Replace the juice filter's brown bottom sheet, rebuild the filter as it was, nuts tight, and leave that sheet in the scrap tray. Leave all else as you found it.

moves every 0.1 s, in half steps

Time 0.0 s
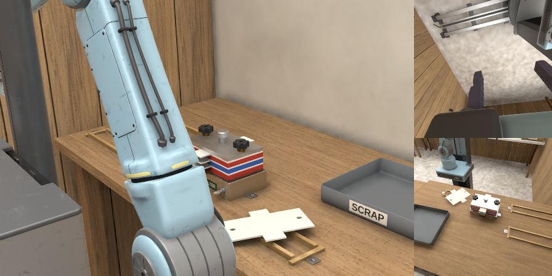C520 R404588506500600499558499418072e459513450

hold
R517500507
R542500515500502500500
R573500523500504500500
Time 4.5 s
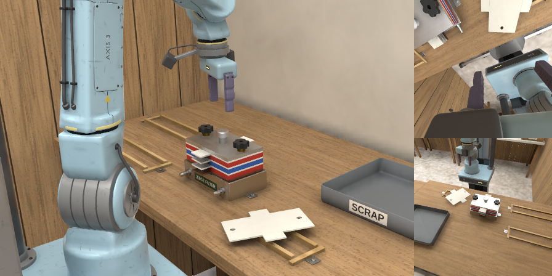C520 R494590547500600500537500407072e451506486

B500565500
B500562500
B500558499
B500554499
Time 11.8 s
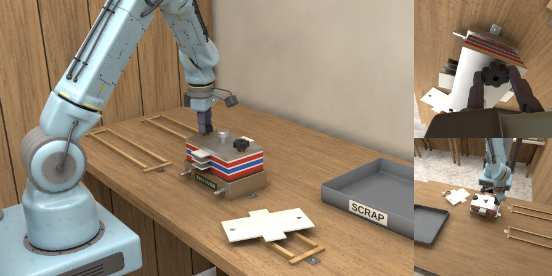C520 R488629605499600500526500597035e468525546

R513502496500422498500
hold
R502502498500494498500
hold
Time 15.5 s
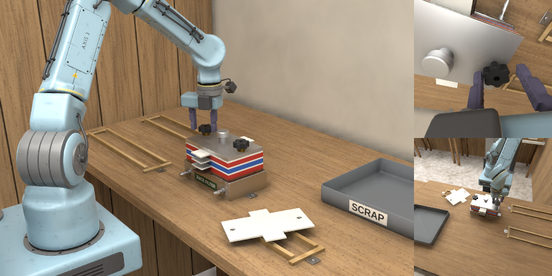C520 R494629607500600500409500542047e436529579

R500500500500500500460
R500500500500500500460
R500500500500500500460
hold
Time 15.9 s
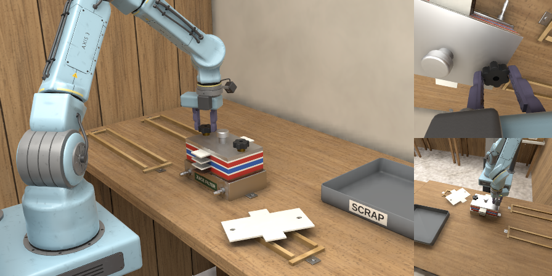C520 R494629607500600500409500542035e436529579

hold
R501500504500478500500
R502500510500432500500
R502500516500398500500
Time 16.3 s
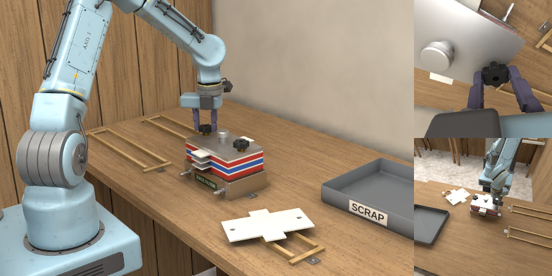C520 R494629607500600500404500529035e438528577

R497500518500386500500
R493500519500382500500
R489500517498386500500
R486500514498384500500
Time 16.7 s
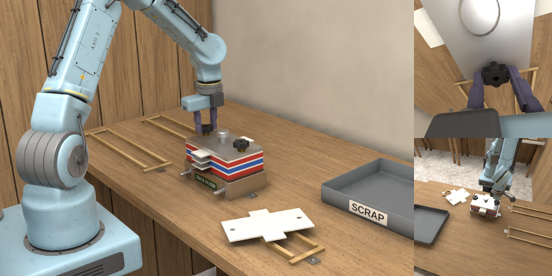C520 R494629611500600500415500447035e444527572

R482500511500386500500
R481500507498386500500
R477500505498384500500
R478500499498384500500
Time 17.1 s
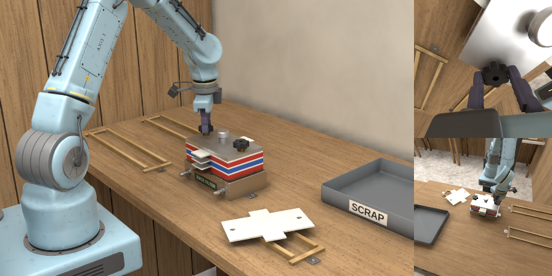C520 R490629613500600500497500400035e449525567

R479500495498386500500
R479500491498386500500
R482500487498386500500
R484500483498384500500
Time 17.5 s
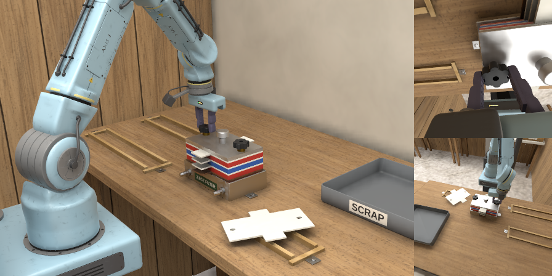C520 R487629612500600501574501432035e453524561

R487500480498382498500
R491500478498382498500
R495500479498386498500
R501500478498386498500
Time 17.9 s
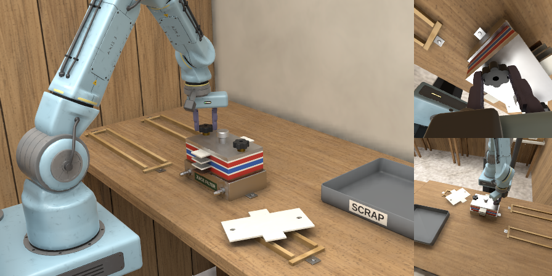C520 R485629609499600501600501503035e459523555

R505500479498386498500
R509500481498388498500
R512500486500392498500
R514500488500392498500
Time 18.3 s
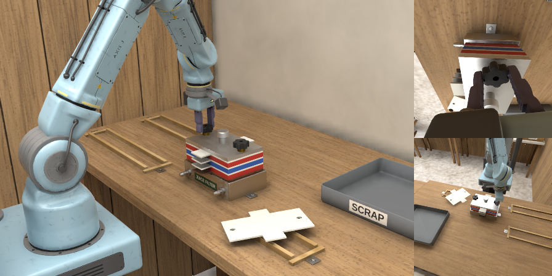C520 R487629606499600500564501577035e465524548

R516500490500390498500
R515500494500400498500
R510500498500438498500
hold
